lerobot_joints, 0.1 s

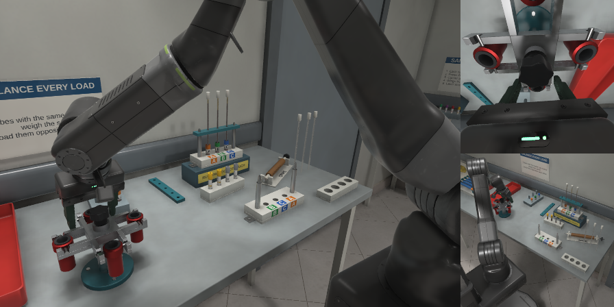R joints -57 52 74 -20 42 60, 502 473 101, 32 7 -94, -20 98 0, 68. Torso joints 456. Camera -81 495 443, 80 -49 -36, -51 -86 3
{"j1.pos": -56.9, "j2.pos": 52.3, "j3.pos": 74.1, "j4.pos": -20.3, "j5.pos": 41.5, "j6.pos": 59.5, "grip.pos": 62, "t1.pos": 456.1}

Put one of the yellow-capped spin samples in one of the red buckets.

{"j1.pos": -56.6, "j2.pos": 49.7, "j3.pos": 74.1, "j4.pos": -19.1, "j5.pos": 43.3, "j6.pos": 57.4, "grip.pos": 49, "t1.pos": 456.1}
